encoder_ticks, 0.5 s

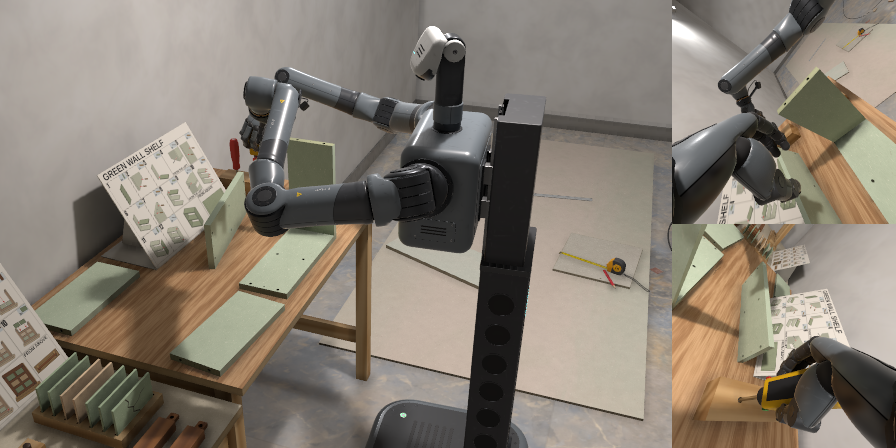R joints 48 57 -19 63 84 -75 -65, 698 -434 196, 23 -14 -96, 50 87 0, 36, tips 5 19 122, 25 67 124, 6 76 124, -14 67 121. L joints 74 31 -46 104 76 -76 -12, 540 -114 329, 26 1 -97, -3 100 0, 44, tips 16 -17 124, 26 -77 124, 6 -77 124, -15 -77 121. Torso joints 619. Base. Camera -170 1546 1092, 26 -84 -48, -96 -29 -1
2594,2691,1835,2761,3009,1195,1313,36,5,19,122,25,67,124,6,76,124,-14,67,121,2889,2398,1523,3229,2907,1180,1914,44,16,-17,124,26,-77,124,6,-77,124,-15,-77,121,619,0,0,2048

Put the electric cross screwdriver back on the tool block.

2580,2685,1835,2761,3006,1207,1307,21,21,75,93,23,37,110,6,60,118,-14,63,120,2889,2400,1524,3232,2907,1180,1915,44,16,-17,124,26,-76,124,6,-77,124,-15,-78,121,619,0,0,2048
